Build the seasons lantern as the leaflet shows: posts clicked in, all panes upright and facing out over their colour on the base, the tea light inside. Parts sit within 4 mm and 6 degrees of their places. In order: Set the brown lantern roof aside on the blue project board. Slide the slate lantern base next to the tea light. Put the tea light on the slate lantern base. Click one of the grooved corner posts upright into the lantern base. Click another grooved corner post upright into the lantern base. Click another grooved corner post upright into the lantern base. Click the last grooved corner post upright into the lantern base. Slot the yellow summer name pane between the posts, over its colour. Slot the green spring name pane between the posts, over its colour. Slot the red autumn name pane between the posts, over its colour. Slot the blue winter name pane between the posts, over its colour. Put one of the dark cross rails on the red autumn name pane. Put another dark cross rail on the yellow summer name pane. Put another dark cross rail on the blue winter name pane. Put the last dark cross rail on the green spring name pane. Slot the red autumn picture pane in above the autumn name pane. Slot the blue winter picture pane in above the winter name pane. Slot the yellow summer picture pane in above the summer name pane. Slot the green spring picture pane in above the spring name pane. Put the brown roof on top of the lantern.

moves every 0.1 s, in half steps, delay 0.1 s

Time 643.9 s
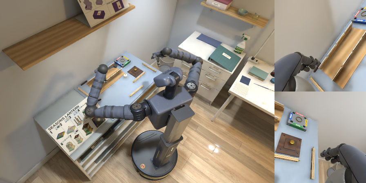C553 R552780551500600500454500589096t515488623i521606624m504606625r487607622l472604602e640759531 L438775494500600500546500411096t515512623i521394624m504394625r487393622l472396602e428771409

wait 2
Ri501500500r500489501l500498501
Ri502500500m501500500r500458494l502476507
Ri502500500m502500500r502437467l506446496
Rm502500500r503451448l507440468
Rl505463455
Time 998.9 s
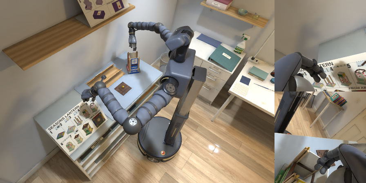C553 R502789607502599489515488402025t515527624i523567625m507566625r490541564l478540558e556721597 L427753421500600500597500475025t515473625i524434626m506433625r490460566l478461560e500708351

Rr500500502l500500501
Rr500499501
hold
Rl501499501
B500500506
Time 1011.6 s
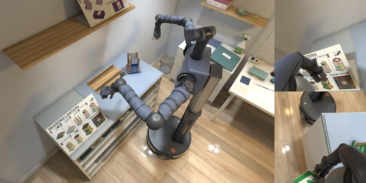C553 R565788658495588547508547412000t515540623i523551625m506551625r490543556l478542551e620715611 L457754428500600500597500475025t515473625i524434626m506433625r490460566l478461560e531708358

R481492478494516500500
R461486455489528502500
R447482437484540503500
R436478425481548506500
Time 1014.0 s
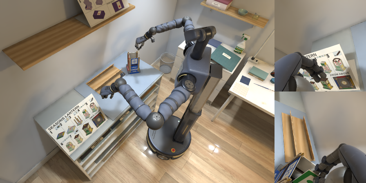C553 R513778593488599506403490479000t515540623i523551625m506551625r490543556l478542551e618713611 L457753429500600500597500475025t515473625i524434626m506433625r490460566l478461560e531708358

R503510499
R503512499
R500514500
R498514499
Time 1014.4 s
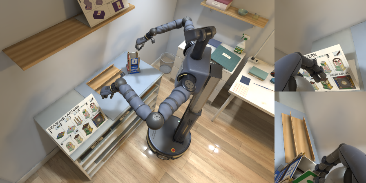C553 R514780593487599505403488479000t515540623i523551625m506551625r490543556l478542551e618713611 L457753429500600500597500475025t515473625i524434626m506433625r490460566l478461560e531708358

R499510497
R501504496
R501504503494500500500
R498506510486500497500
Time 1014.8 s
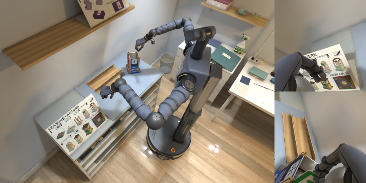C553 R513782593487599505403488479000t515540623i523551625m506551625r490543556l478542551e618714611 L457753429500600500597500475025t515473625i524434626m506433625r490460566l478461560e531708358

hold
R499502504496500500500
R500500500
R500498500500500500500
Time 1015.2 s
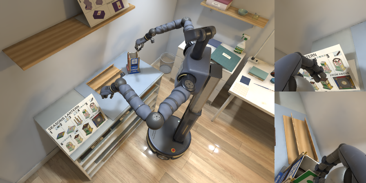C553 R513783594488599499403488480000t515540623i523551625m506551625r490543556l478542551e617714611 L457753429500600500597500475025t515473625i524434626m506433625r490460566l478461560e531708358

R501498498
R500500500t507535480i495481490m498481488
R500506500t505528486i496485493m498485491
R502516501t505523490i497488495m499487493
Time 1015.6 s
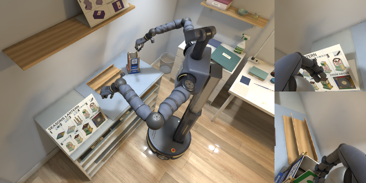C553 R513783594488599499403488480000t515540624i524551625m506551625r490543556l478542551e617714611 L457753429500600500597500475025t515473625i524434626m506433625r490460566l478461560e531708358

R502530501t504520492i496490496m499489494e490498498
R500540500t503518493i495491496m500490494
R499548502t503516494m501491495
R502556501t502515494i497492496
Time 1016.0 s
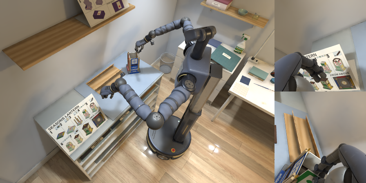C553 R513790594488599499403488480000t516539624i525551625m508551625r490543556l478542551e615714611 L457753429500600500597500475025t515473625i524434626m506433625r490460566l478461560e531708358

R502554501t502514495i497492497m498492496
R500546500i497493497
R501532498t502513495m498493496
R503518499t502513496
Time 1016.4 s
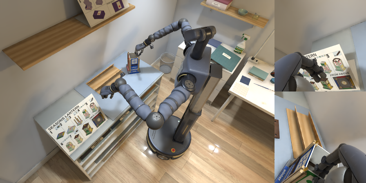C553 R513800594488599499403488480000t516539624i524551625m507551625r490543556l478542551e611717611 L457753429500600500597500475025t515473625i524434626m506433625r490460566l478461560e531708358

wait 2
R500500500t502512496
hold
Rt502509497i499495498m500494497
Rt501503499i500498499m500498499
R500498500t500499500i500501500m500501500
R502496501t500498500i500502500m500502500
R502494501t500497500i500503500m500503500
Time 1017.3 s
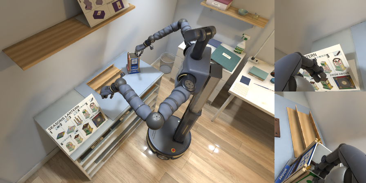C553 R513802594488599499403488480000t515538624i524552625m505553626r490543556l478542551e610718611 L457753429500600500597500475025t515473625i524434626m506433625r490460566l478461560e531708358

R500488500t500496500i500504500m500504500
R499480497t500489500i500513500m500513500r500498504l500498504
R498464495500498500500t500482500i500517500m500520500l500499503
R493452489500496500500t500483500i499519500m501519500r500498507l501498506
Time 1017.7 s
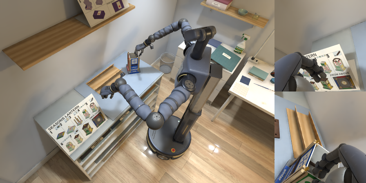C553 R513800594488599499403488480012t515532624i524559625m505559626r490543557l478541552e611717611 L457753429500600500597500475025t515473625i524434626m506433625r490460566l478461560e531708358

R482454468501490498500r500500504l500500503e487482500 Le500502500
R471468442501484496500t500496500r500500504l500500503e463482497
R455494417501478496500i500502500l500500502e431490491
R446522400500474494500r500500502e408504484
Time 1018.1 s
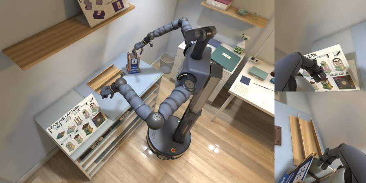C553 R510791587489599498404489473047t515516624i523577626m506578626r490541563l478540557e609714611 L458753429500600500597500475025t515473625i524434626m506433625r490460566l478461560e531708358

R444546398500472494500r500500502e398514476
R446558400501472496500l501500501e393520466
R449566402501474496500r500499501
R451570404501474496500l500499501
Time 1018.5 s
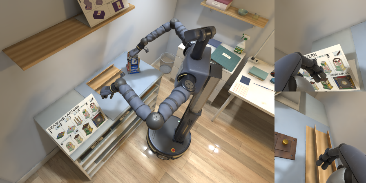C553 R500797569493600497410493457047t515516624i523578626m506578626r490541565l478540558e588716606 L457754429500600500597500475025t515473625i524434626m506433625r490460566l478461560e531708358

R452576407501474496500l500499501
R451578409503474497500
R451580409503476499500
R453578410503476499500e432572419
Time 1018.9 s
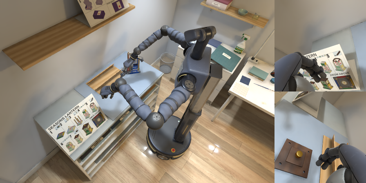C553 R488815546498600498422497438047t515516624i523578626m506578626r490540566l479539560e569729594 L457753429500600500597500475025t515473625i524434626m506433625r490460566l478461560e531708358

R458574418503478499500e442568416
R463564428503482499500
R474550450503486499500
R483530470502492501500
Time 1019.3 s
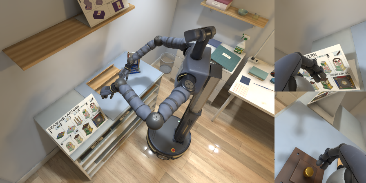C553 R480829530500600499432499427047t515516624i523578626m506578626r490540566l479539560e556744576 L457754429500600500597500475025t515473625i524434626m506433625r490460566l478461560e531708358

R493514489500496500500
hold
hold
hold
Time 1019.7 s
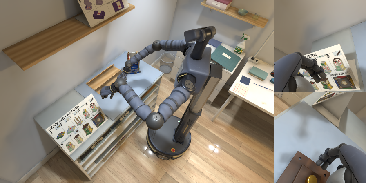C553 R477835524501600500436500423047t515516624i523578626m506578626r490540566l479539560e554749570 L457753429500600500597500475025t515473625i524434626m506433625r490460566l478461560e531708358

hold
hold
R499508502t500505500i500495500m500495500
R499518502
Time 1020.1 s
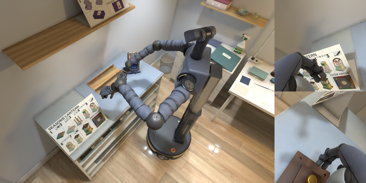C553 R477835524500600500436500423047t515516624i523578626m506578626r490540566l479539560e554749570 L457754429500600500597500475025t515473625i524434626m506433625r490460566l478461560e531708358

R501530503t500505500i500495500m500495500
R499534502502502501500t500504500i500495500m500494500
R499532502t500504500i500495500m500494500
R498520499t500504500i500494500m500494500
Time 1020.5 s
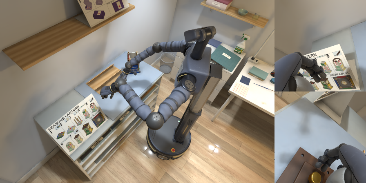C553 R477840525501600500436500423037t515521625i523572626m506573626r490540566l479539560e555753567 L457753429500600500597500475025t515473625i524434626m506433625r490460566l478461560e531708358

R501512503t500505500i500494500m500494500
Rt500505500i500494500m500494500
Rt500505500i500494500m500494500
Rt499505500i500499500m500499500
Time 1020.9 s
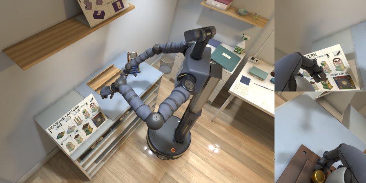C553 R476844525500600501435501424022t515527625i524564626m506564626r490540566l479539560e555755565 L457753429500600500597500475025t515473625i524434626m506433625r490460566l478461560e531708358

Rt500506498i500497498m500497498r500500499l500500499
Rt501512497i499494498m500494497r500500497l501500498
Rt501516495i499491497m500491496l501500497
Rr500500497
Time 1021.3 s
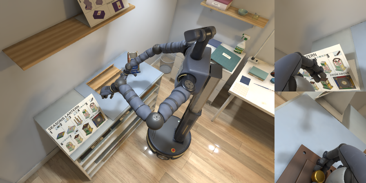C553 R476844525500600501435501424019t515528624i524563625m507563625r490540564l479539558e555755565 L457753429500600500597500475025t515473625i524434626m506433625r490460566l478461560e531708358

Ri499491498r500500497l501500497
Rr500500497
R501498498r500500497l500500498
R501490498t501516495r500500497l500500498
R500478500
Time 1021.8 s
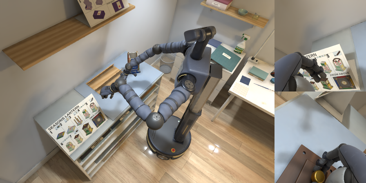C553 R476844525500600501435501424018t515529624i524562626m507562625r490540561l479539555e555755565 L457753429500600500597500475025t515473625i524434626m506433625r490460566l478461560e531708358

R500458504t502516495i498492497r500501498l500501498
R503436510499502502500e499448542
R507414520499506502500e502424558
R511400534500508500500r499501499l500501499
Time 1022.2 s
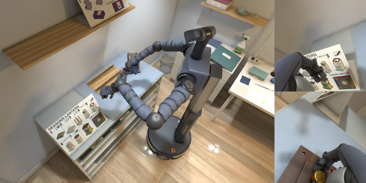C553 R476837525500600501435501424018t515529624i524562626m507562625r491540558l479540553e555749571 L457754429500600500597500475025t515473625i524434626m506433625r490460566l478461560e531708358

R517392547501512498500
R521388557499516497500
R523388564498516499500r500501499l500501499e541414562
R524392567500516500500
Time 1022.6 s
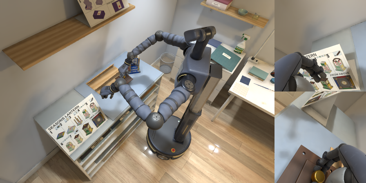C553 R480813535500600501428500430018t516529624i524562625m507562625r490541557l478541552e559730585 L457754429500600500597500475025t515473625i524434626m506433625r490460566l478461560e531708358

R526396572501518498500
R529404577499522497500
R530414586498524499500e567450544
R534428596500524500500e569454539
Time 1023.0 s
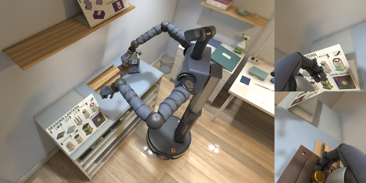C553 R485791550500600500419500441018t516529624i524562625m507562625r490542556l478542551e571715597 L457754429500600500597500475025t515473625i524434626m506433625r490460566l478461560e531708358

R537448606501526498500
R539466613501530498500
R542486616501532498500
R541502614500530500500e566500523
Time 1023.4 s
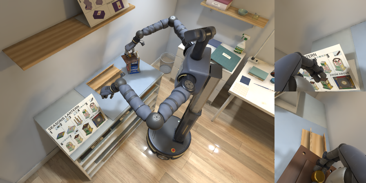C553 R493779572500600500409500458018t516529624i524562625m507562625r490542556l478542551e587709605 L457753429500600500597500475025t515473625i524434626m506433625r490460566l478461560e531708358

R534524596500524500500
R524536571501518498500
R514540542501512498500
R506530519
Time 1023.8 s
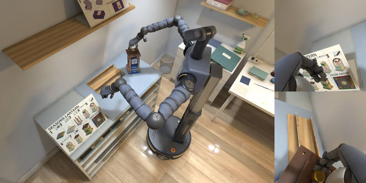C553 R500783593501600500403501476018t516529624i524562625m507562625r490542556l478542551e598711609 L457753429500600500597500475025t515473625i524434626m506433625r490460566l478461560e531708358

R502518507
hold
Rt503516495m499492497r500501500
hold
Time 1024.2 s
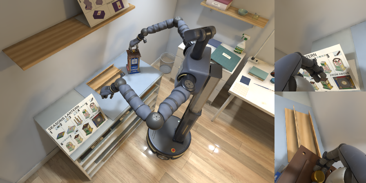C553 R501788595501600500402501478018t516529624i524562625m507562625r490542556l478542551e598712609 L457754429500600500597500475025t515473625i524434626m506433625r490460566l478461560e531708358

hold
hold
R501506498497498501500
R501512498497496501500
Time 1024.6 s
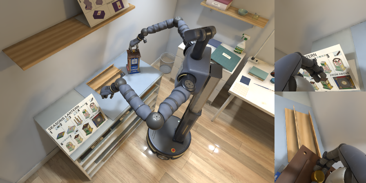C553 R501788595501600500402501478018t517529624i524562625m506562625r490543556l478542551e598712609 L457753429500600500597500475025t515473625i524434626m506433625r490460566l478461560e531708358

R500516500497496501500
R499516502
R500516500
R501512498
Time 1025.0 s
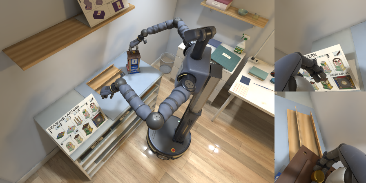C553 R501791595500600498403500476018t517529624i524562625m506562625r490543556l478542551e598715609 L457753429500600500597500475025t515473625i524434626m506433625r490460566l478461560e531708358

hold
hold
R500500500t501516495i498491497
hold
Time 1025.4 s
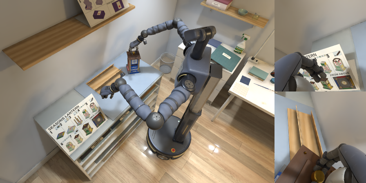C553 R501793595500600498403500476018t517529624i524562625m506562625r490543556l478542551e597715609 L457753429500600500597500475025t515473625i524434626m506433625r490460566l478461560e531708358

Rt500512497i499493498m500494498
Rt500504499i500498499m500498499
R500498500t500499500i500501500m500501500
Rt500498500i500502500m500502500
R500496500t500497500i500503500m500503500
R500488500t500496500i500504500m500504500
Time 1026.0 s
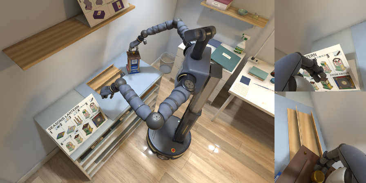C553 R501793595500600498403500476023t516526624i524564625m506564625r490543556l478542551e597715609 L457753429500600500597500475025t515473625i524434626m506433625r490460566l478461560e531708358

R502478501t500489500i500512500m500513500r500499502l500499504
R503458508t499482500i500519500m500520500r500498506l500499503
R506442517t499477500i500524500m500524500r500498506l501498506e520478503
R515434544t499475500i500525500m500525500r500500502l500499503
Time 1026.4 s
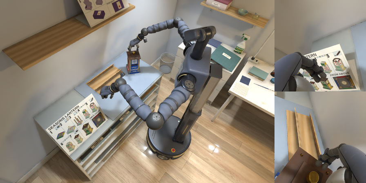C553 R501786596500600498403499476054t516512625i524581626m506581626r490541560l478541554e599714609 L457754429500600500597500475025t515473625i524434626m506433625r490460566l478461560e531708358

R524438571t500480498i499518499m500521499r500500502l500500503
R532448597i499509499m500513499r500500502l500500502
R537460612i500505499
R537468612r500500502e516500502
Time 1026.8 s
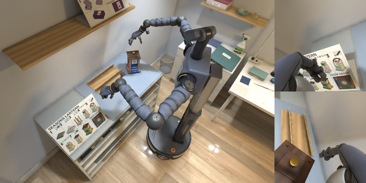C553 R507774613500600498403499476096t515489623i523603625m507605625r490541563l478540558e606712610 L457753428500600500597500475025t515473625i524434626m506433625r490460566l478461560e531708358

R532470602r500500502l501500501e506498500
R522476572e498496499
R515486544
R505494521
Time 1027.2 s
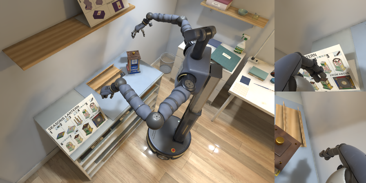C553 R513768632500600498403499476096t515488623i524604625m506606625r490541565l479540559e608712610 L457753429500600500597500475025t515473625i524434626m506433625r490460566l478461560e531708358

R502498507
R500500500
hold
hold
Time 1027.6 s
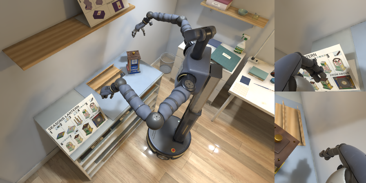C553 R513768633500600498403500476096t515488623i524604625m506606625r490541565l479540559e607712610 L457753429500600500597500475025t515473625i524434626m506433625r490460566l478461560e531708358

hold
hold
hold
hold
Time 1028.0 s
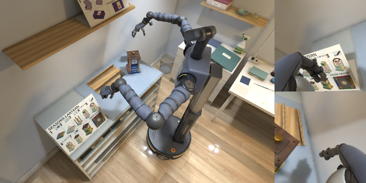C553 R513768633500600498403500476096t515488623i524604625m506606625r490541565l479540559e607712610 L457753429500600500597500475025t515473625i524434626m506433625r490460566l478461560e531708358

hold
hold
hold
hold
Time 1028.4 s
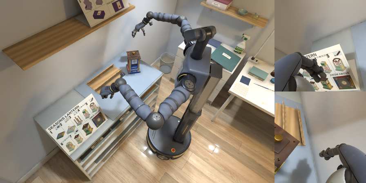C553 R513768633500600498403500476096t515488623i524604625m506606625r490541565l479540559e607712610 L457753429500600500597500475025t515473625i524434626m506433625r490460566l478461560e531708358

done
